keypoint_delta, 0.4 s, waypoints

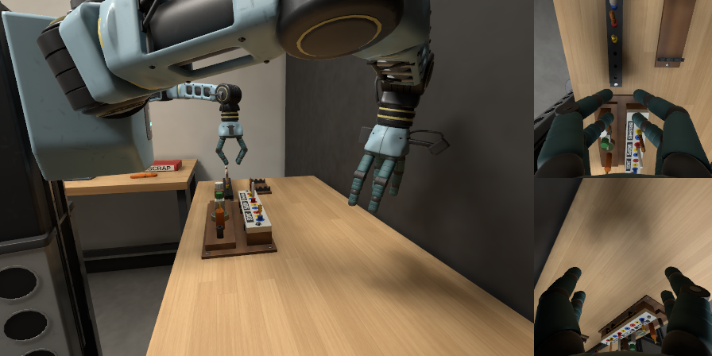R 211 158 487, -11 99 9, -64 0 -76, 110, tips 19 -63 131, 19 63 131, -19 63 131, -19 -63 131. L -124 164 905, 1 100 -1, 98 -1 18, 26, tips 19 21 131, 19 -21 131, -19 -21 131, -19 21 131. Base. Camera 309, 0 25 97, 100 1 0

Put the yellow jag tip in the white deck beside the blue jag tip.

R500499500496501497504501502t500501500i500500500m500500500r500499500 L470553572501500502492499501t500501500i500499500m500500500r500499500 B500500500
